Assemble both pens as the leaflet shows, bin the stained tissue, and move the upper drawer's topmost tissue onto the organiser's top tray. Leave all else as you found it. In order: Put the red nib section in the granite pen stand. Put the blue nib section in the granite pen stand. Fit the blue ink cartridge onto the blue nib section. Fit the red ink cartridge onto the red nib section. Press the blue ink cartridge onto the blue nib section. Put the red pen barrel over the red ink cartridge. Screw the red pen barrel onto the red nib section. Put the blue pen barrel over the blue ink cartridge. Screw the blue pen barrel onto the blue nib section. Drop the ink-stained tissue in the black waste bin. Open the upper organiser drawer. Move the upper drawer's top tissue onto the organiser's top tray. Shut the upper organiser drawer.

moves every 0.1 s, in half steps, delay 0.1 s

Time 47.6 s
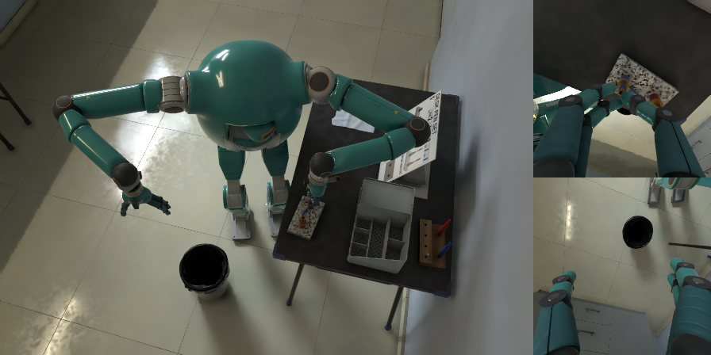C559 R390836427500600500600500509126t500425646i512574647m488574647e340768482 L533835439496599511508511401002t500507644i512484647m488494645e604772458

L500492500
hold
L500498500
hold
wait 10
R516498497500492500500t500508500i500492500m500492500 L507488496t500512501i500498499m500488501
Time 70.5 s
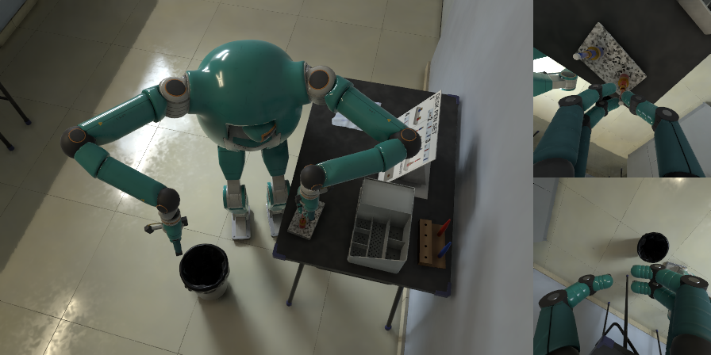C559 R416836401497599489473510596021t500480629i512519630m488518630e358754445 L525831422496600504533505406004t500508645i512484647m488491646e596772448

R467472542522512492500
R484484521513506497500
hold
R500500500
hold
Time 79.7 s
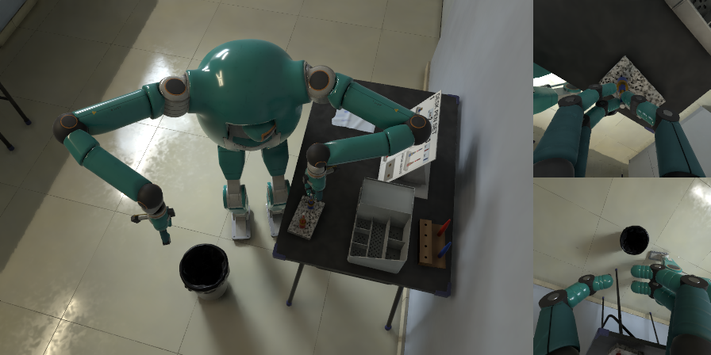C559 R412832407500600500479500598021t500480629i512519630m488518630e355752450 L533834440500600500533500406003t500508644i512484646m488492646e605770458

L500492500
L500494500
hold
L500498500
hold
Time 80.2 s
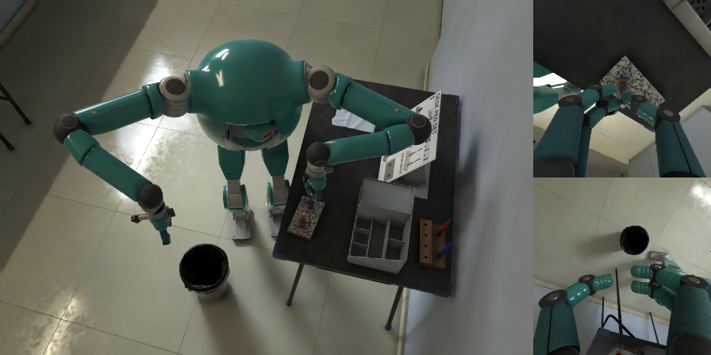C559 R412832407500600500479500598021t500480629i512519630m488518630e355752450 L533833441500600500533500406003t500508644i512484646m488492646e605769458

hold
hold
L500506500
L500510500
hold
hold
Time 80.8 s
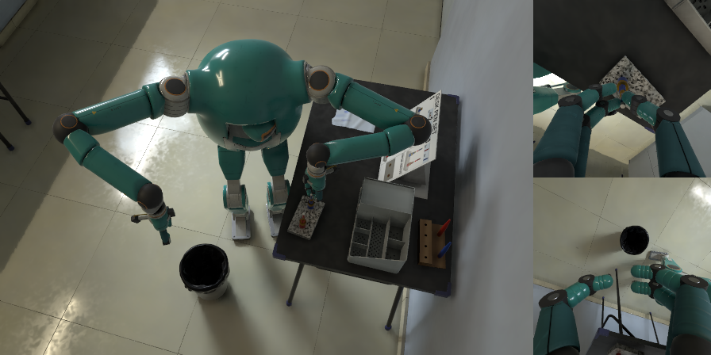C559 R412832407500600500479500598021t500480629i512519630m488518630e355752450 L533834441500600500533500406003t500508644i512484646m488492646e605770458

hold
Lt500499500m500501500
Lt500499500m500501500
Lt500502500i500498500m500498500
Lt500503500i500497500m500497500
Lt500504500i500495500m500496500
Lt500507500m500493500
Lt500507500i500499500
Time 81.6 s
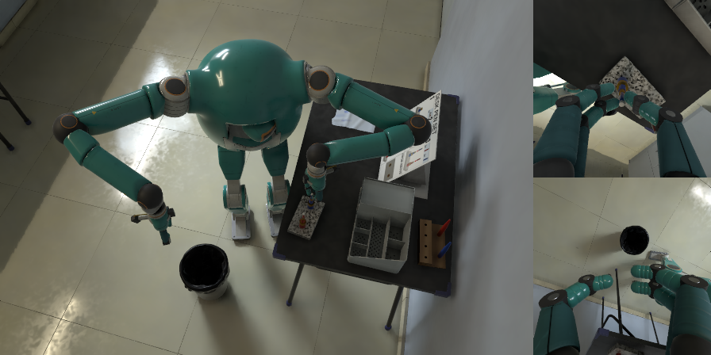C559 R412832407500600500479500598021t500480629i512519630m488518630e355752450 L533834441500600500533500406010t500512645i512481646m488489646e605770458

Li500502500m500495500
Lt500503501m500497501
Lt500502501
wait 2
L506476498500494500500
L519454495500486500500
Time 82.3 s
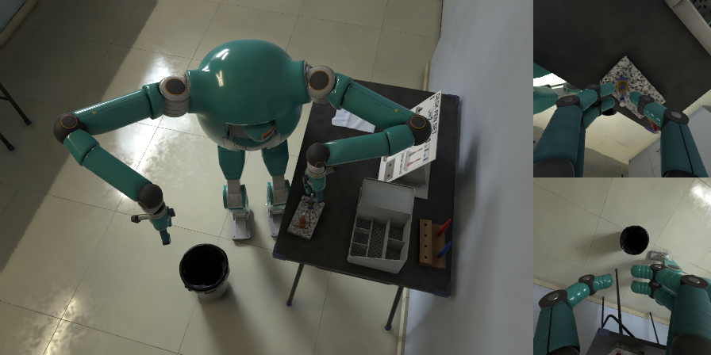C559 R412832407500600500479500598021t500480629i512519630m488518630e355752450 L533834441500600500534500406020t500519646i512482646m488482647e605769459

L554456487500466500500
L584468480500448500500
L599478476500440500500
L603484475500440500500
L602486473500440500500
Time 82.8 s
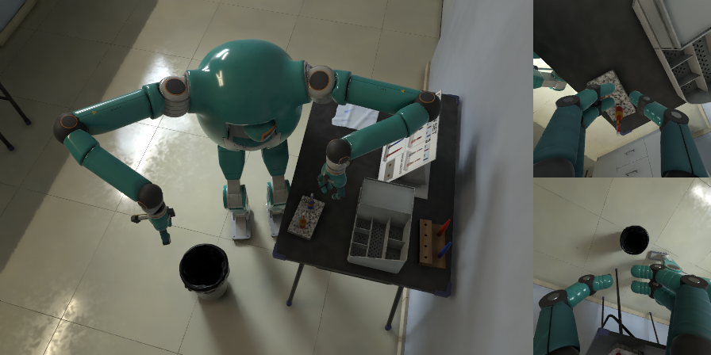C559 R412832407500600500479500598021t500480629i512519630m488518630e355752450 L549825437500600500564500423020t500519646i512482646m488482647e613760475

L602488473500438500500
L603490475500438500500
L603492475500440500500
L602494473500440500500
L602494473500440500500
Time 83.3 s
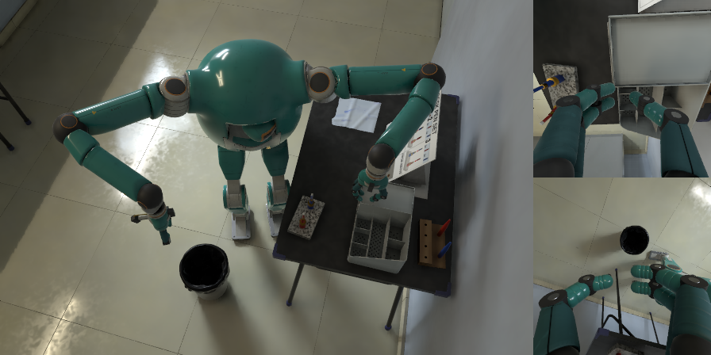C559 R412832407500600500479500598021t500480629i512519630m488518630e355752450 L581821429499600500597501476020t500519646i512482646m488482647e616750494

L605494474500440497500
L603496475500440497500
L602498473499440498500
L602498473500440500500
L602500473500440500500
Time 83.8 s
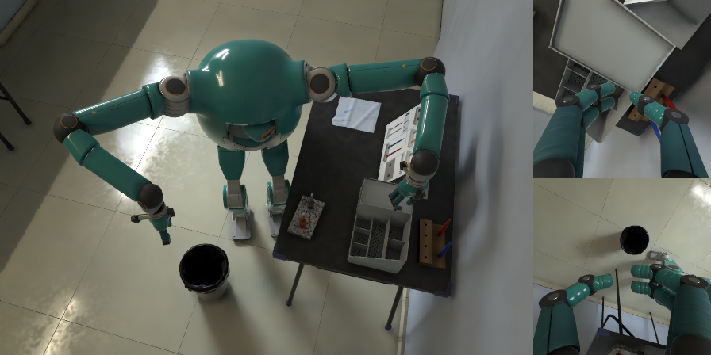C559 R412832407500600500479500598021t500480629i512519630m488518630e355752450 L606820423500600500596500528020t500519646i512482646m488482647e616750496

L602502473500440497500
L603504475500444497500
L598508474499452498500
L579514480499470498500e495520463
L555518486
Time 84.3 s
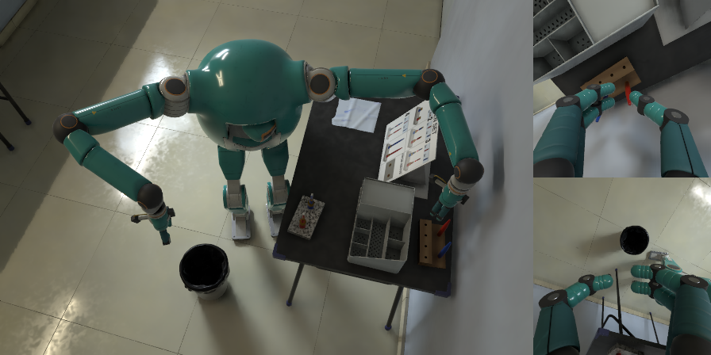C559 R412832407500600500479500598021t500480629i512519630m488518630e355752450 L635821417499600500568500573020t500519646i512482646m488482647e616756488

L529510492
hold
hold
hold
L497506500
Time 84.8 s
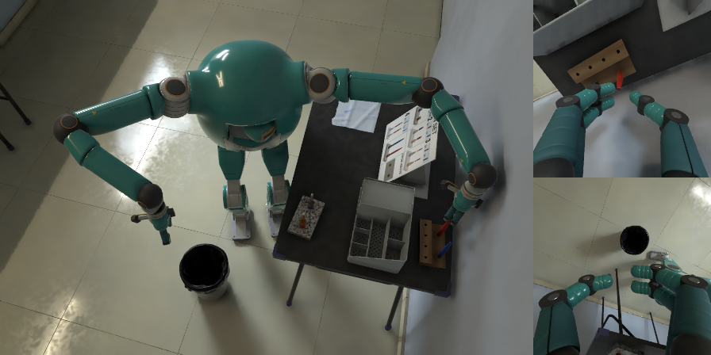C559 R412832407500600499479500598021t500480629i512519630m488518630e355752450 L642823415500600500565500576020t500519646i512482646m488482647e616758484

L494516499
L496532501
L498548501
L500560500
L499562498
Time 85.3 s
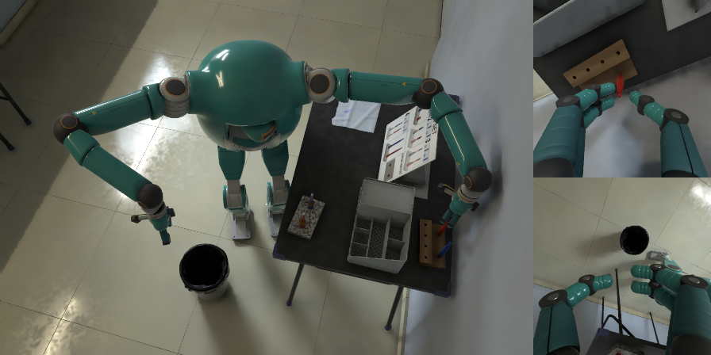C559 R412832407500600500479500598021t500480629i512519630m488518630e355752450 L642830415500600500565500576020t500519646i512482646m488482647e616760484

L500552500
L500540500
L500532500500500500500
L500526500
L500514500
